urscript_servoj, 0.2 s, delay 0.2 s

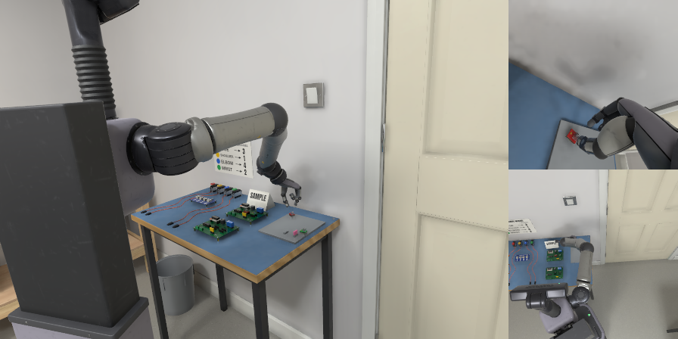R joints 103 40 39 80 66 56 -69, 581 -319 59, 0 0 -100, 56 -83 0, 11, tips 13 22 104, 12 55 105, 5 36 63, -8 34 56. Torso joints 747. Base. Camera -525 -531 495, 92 29 -25, 28 -96 -7
servoj([1.8031, 0.7054, 0.6774, 1.3894, 1.1533, 0.9816, -1.2114])
rq_move(221)
set_thumb([0.013, 0.022, 0.104])
set_index([0.012, 0.055, 0.105])
set_middle([0.005, 0.036, 0.063])
set_ring([-0.008, 0.034, 0.056])
set_torso([0.747])
set_base([0.000, 0.000, 0.0000])

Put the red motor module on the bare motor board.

servoj([1.7612, 0.6911, 0.6719, 1.3659, 1.1332, 0.9495, -1.1892])
set_middle([0.006, 0.036, 0.062])
set_base([0.000, 0.000, 0.0003])
